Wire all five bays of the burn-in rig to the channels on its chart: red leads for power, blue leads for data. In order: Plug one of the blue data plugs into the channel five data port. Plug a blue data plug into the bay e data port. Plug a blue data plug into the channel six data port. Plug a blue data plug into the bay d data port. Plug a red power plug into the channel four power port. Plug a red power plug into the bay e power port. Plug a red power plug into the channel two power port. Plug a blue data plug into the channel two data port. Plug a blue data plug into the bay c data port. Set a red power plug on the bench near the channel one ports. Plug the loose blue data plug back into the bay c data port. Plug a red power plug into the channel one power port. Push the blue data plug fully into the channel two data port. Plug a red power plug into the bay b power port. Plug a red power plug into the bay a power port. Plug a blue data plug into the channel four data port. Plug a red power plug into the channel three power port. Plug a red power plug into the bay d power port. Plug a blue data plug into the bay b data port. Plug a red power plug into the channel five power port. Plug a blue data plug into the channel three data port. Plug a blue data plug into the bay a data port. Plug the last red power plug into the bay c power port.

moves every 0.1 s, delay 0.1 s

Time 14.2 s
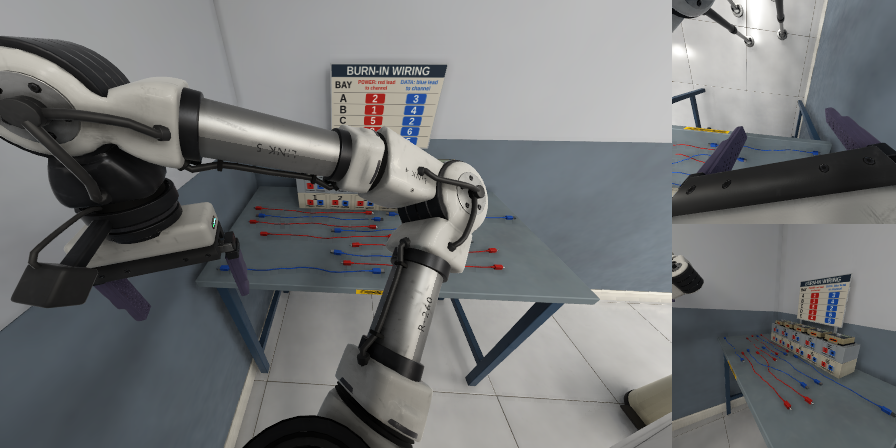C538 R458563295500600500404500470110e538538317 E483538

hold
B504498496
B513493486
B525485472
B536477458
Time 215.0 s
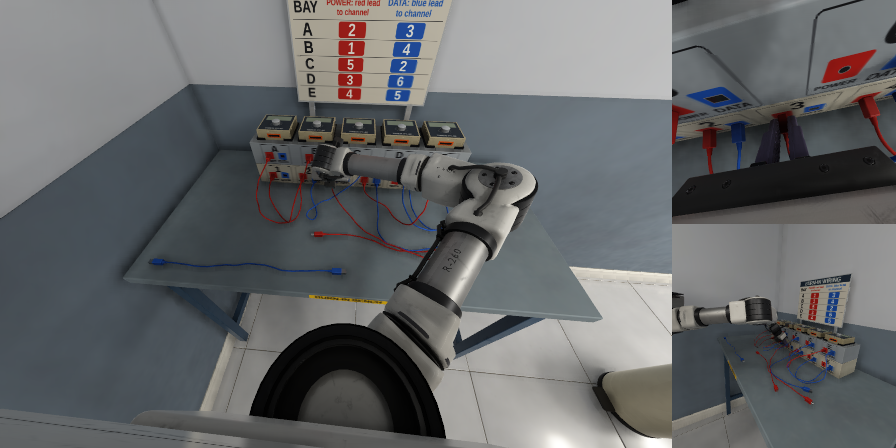C550 R501625410506577563600500491012e565558316 E505550

hold
R500500500500500500500
hold
hold
hold
R500500499500500500516
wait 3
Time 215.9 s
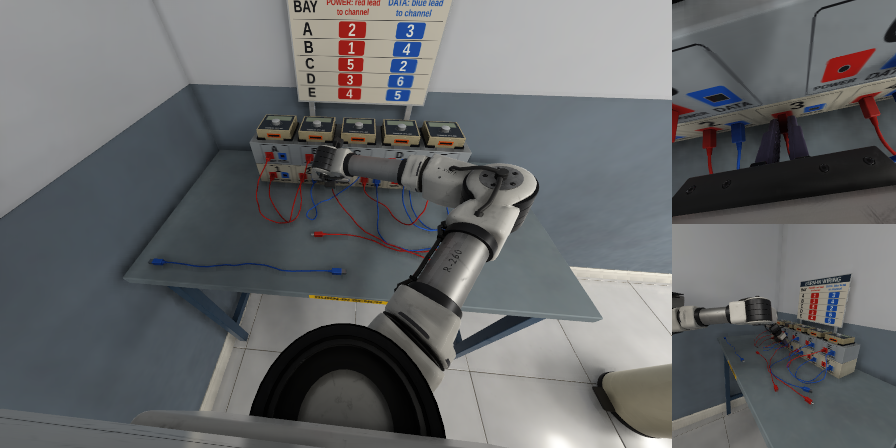C550 R501625410505577563600500491012e565559316 E505550

hold
hold
R500497498
R499490493500501500500
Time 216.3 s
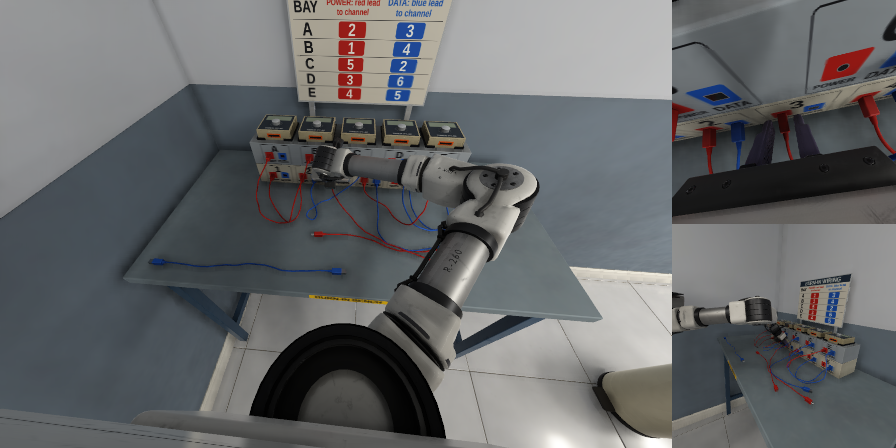C550 R501625410505577563600500491028e565559316 E505550

R499481487500503500500
R499472480500506500500
R503469474500510500500
R512472470500514500500
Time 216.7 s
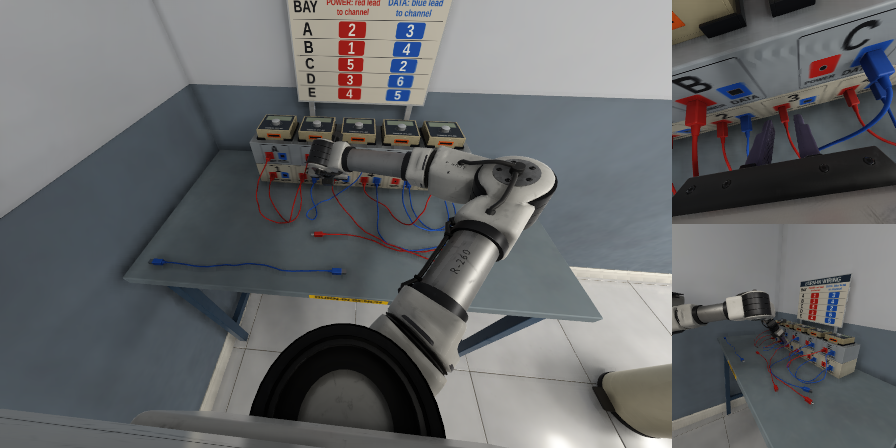C550 R501616403509577563599500485028e566554314 E505550

R521479468499517500500
R528486470499519500500e510491485
R530490472500519500500e512502487
R531494473500519500500e512503487
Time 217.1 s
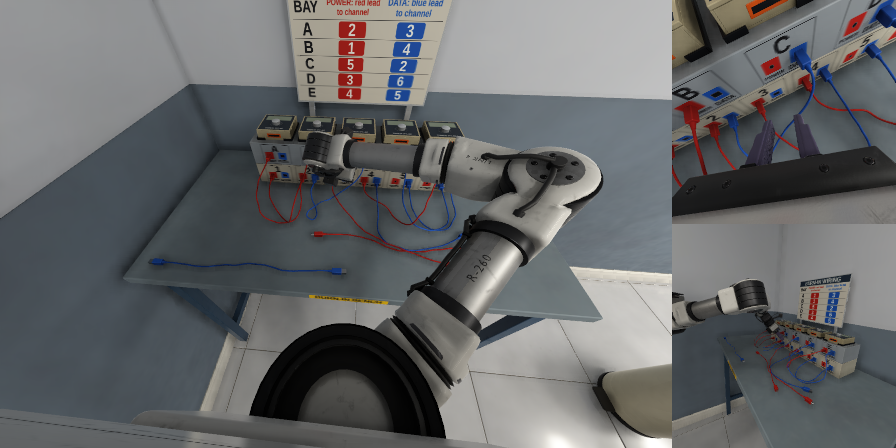C550 R510608391524577559593500462028e569547308 E505550

R532496473500519499500
R532498473499519499500
R532499473499519500500
R532501473500519500500
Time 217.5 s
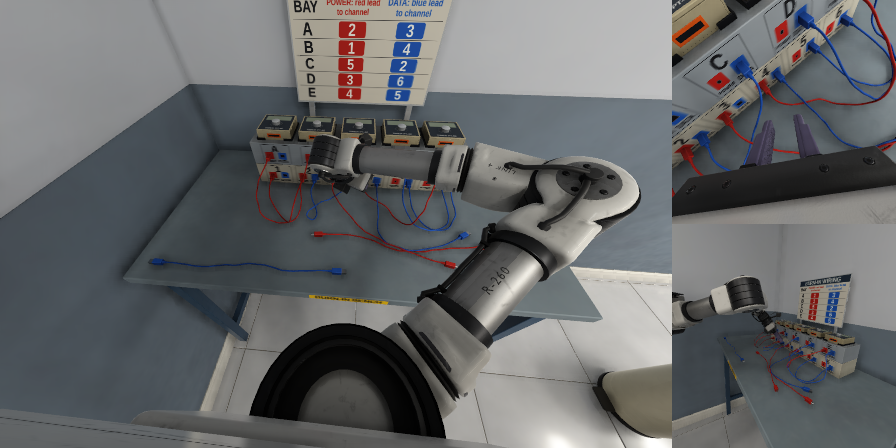C550 R523606379539577550579500439028e574547302 E505550

R532502473500519500500
R531504473499519500500
R531504473499519500500
R532505473500519499500
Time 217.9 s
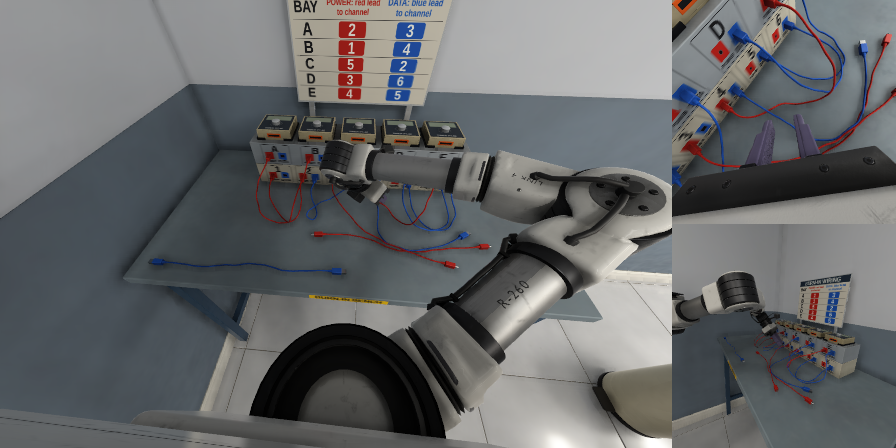C550 R536607368551577538560500420028e578546295 E505550

R532505473500519499500
R531506473499519500500e506493483
R531506473499519500500e506492482
R531507473500518500500e507496481
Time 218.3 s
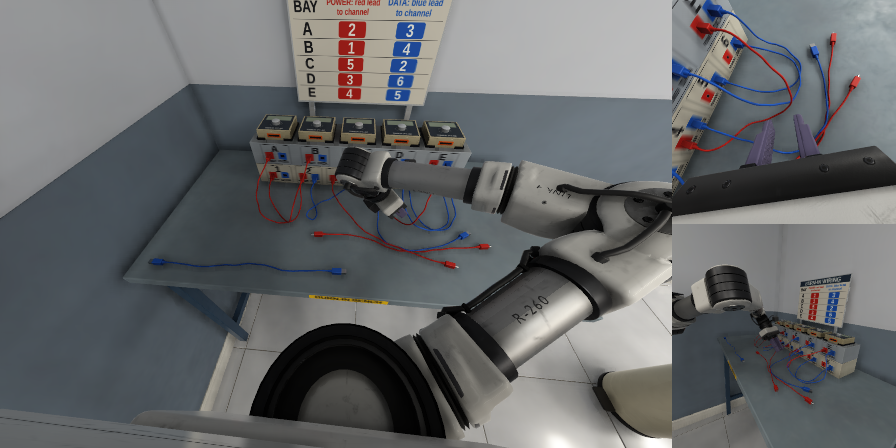C550 R549609356560577522536499407028e581545288 E505550

R531509473500518500500
R531510473500519500500
R531511473499519500500
R531513473499519500500
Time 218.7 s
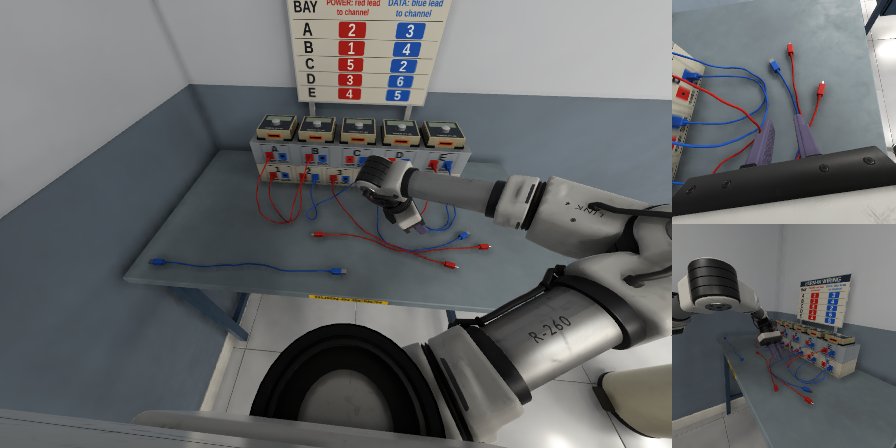C550 R562613345563577506510499401028e585544280 E505550

R531515473500519500500
R530518473500518500500
R528519475500517499500
R523518480500515499500
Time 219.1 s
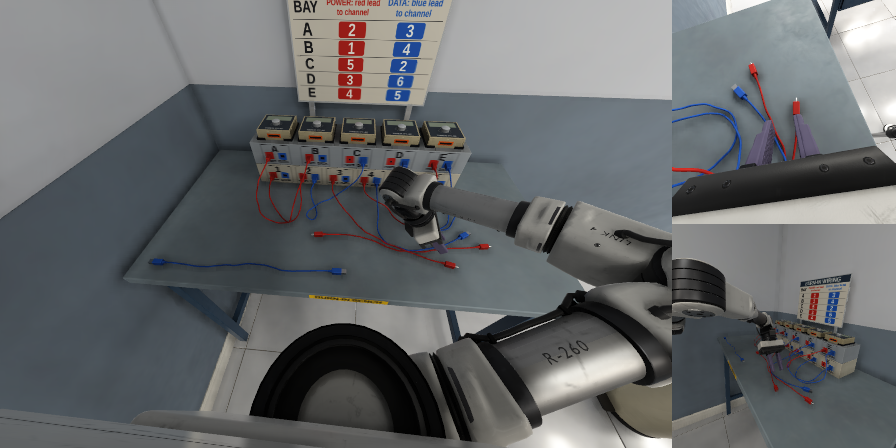C550 R574620334563577489484499401028e588548272 E505550

R516516486500511500500
R509512492500507500500
R504509496500504500500
R502505499
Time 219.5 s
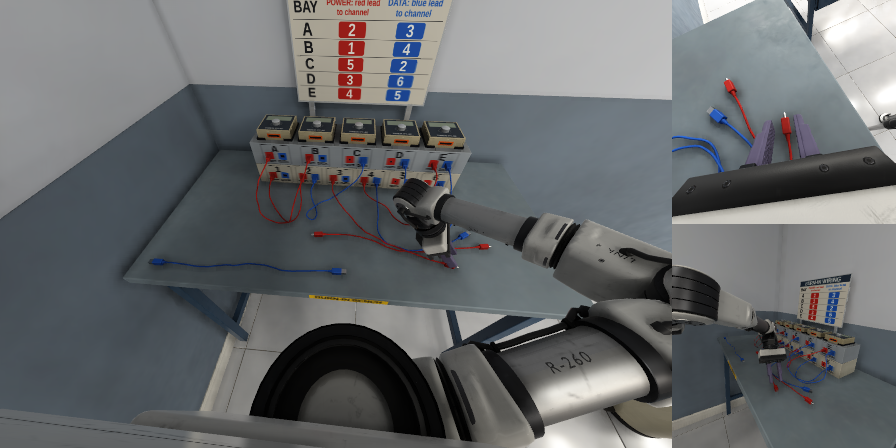C550 R580626328561577480469499405028e590552268 E505550

hold
R500500500
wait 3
R500505500500501500500
R501511500500502500500e498499506
